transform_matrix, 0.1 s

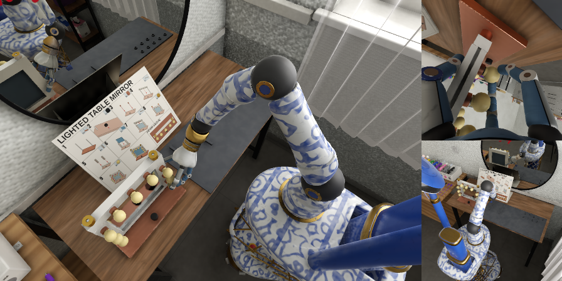R 460 218 91, -1 74 -67, -100 -1 0, 55, tips 0 -61 147, 18 11 147, -21 13 146. Base. Camera 171 378 905, 30 -41 -86, -80 -60 0
matrix: 0.008 -1.000 -0.008 0.460 -0.669 -0.012 0.743 0.218 -0.743 0.000 -0.669 0.091; gripper: 0.055; thumb: 0.000 -0.061 0.147; index: 0.018 0.011 0.147; middle: -0.021 0.013 0.146
base: 0.000 0.000 0.000

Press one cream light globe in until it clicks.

matrix: 0.007 -1.000 -0.008 0.461 -0.669 -0.010 0.743 0.218 -0.743 0.001 -0.669 0.091; gripper: 0.034; thumb: 0.000 -0.020 0.138; index: -0.016 -0.010 0.117; middle: 0.016 -0.009 0.117
